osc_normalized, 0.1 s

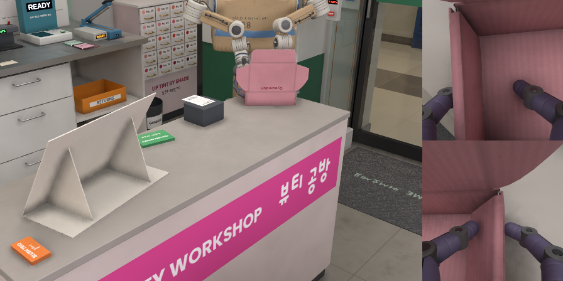R 537 -91 43, 65 9 -75, -2 -99 -14, 26, tips 0 -23 146, 0 20 146. L 507 91 22, 38 7 -92, -4 -100 -9, 45, tips 0 31 146, 0 -31 147. Base. Camera 2619 -375 775, -91 6 -41, 6 100 0

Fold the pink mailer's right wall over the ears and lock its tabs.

[-0.001, 0.000, -0.026, -0.091, -0.008, -0.005, 0.86, 0.000, 0.012, -0.006, 0.000, -0.016, -0.005, 0.000, 0.000, 0.000, 0.000, 0.000, 0.000, 0.23, 0.000, 0.000, 0.000, 0.000, 0.000, 0.000, 0.000, 0.000, 0.000]
